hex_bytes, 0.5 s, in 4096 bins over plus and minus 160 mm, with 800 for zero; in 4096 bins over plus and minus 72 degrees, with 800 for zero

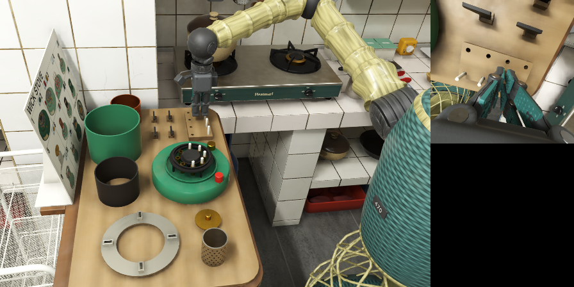R -5 733 1070, 0 100 0, -16 0 99, 5. Camera 800, 4 63 78, 100 -6 0

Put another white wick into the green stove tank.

8886984BD800800800FFF
